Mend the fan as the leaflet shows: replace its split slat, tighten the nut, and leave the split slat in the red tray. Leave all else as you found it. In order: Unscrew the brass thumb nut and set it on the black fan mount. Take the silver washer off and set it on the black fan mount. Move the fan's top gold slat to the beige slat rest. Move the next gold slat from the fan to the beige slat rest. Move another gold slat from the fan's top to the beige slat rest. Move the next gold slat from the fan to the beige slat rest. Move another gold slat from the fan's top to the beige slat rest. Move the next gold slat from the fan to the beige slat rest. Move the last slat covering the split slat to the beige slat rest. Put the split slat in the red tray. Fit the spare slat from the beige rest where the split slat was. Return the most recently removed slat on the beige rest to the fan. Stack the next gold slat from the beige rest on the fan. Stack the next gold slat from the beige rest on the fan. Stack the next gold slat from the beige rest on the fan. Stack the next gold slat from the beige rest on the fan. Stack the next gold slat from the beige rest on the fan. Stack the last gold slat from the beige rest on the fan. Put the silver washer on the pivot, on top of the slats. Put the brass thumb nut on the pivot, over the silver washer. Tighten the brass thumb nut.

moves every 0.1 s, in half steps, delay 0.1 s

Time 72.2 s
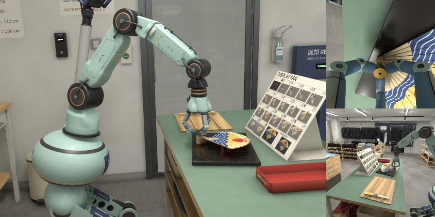C512 R533594564500600500600500502018t500482632i514508631m485508631e468486600

R498500501500388500500
R498500501500390500500
R498500501500388500500
R498500501500390500500
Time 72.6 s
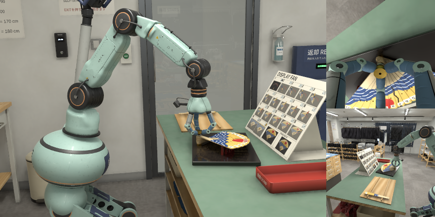C512 R533594564500600500573500569018t500482632i514508631m485509631e467486600

R498500501500390500500
R498500501500388500500
R498500501498388501500
R498500501497390499500
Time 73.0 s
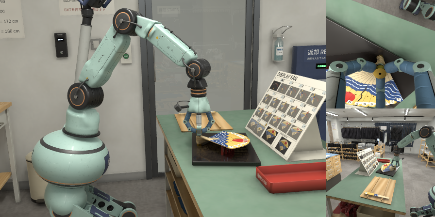C512 R533594564500600500498500600018t500482632i514508631m485508631e467486600

R498500501500388500500
R498500501500396500500
R500500500500436500500
R500500500500478500500
